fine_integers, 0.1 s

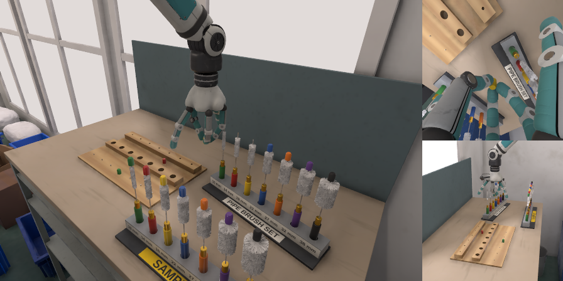R 639 53 197, 0 0 -100, 20 -98 0, 8, tips 0 -11 146, 98 -32 141, 8 10 146, -7 10 147, -88 -29 145. Base. Camera 288 -454 517, 52 71 -47, 81 -58 2
63850,5339,19672,31258,3122,9,826,0,-1135,14647,9805,-3202,14072,762,1019,14613,-708,1007,14681,-8850,-2895,14520,0,0,0

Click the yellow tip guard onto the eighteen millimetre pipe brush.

66495,1444,22216,31220,3100,22,0,0,-175,14119,9387,-3024,14354,162,419,14213,-221,304,14146,-8838,-2904,14517,2,-2,-1
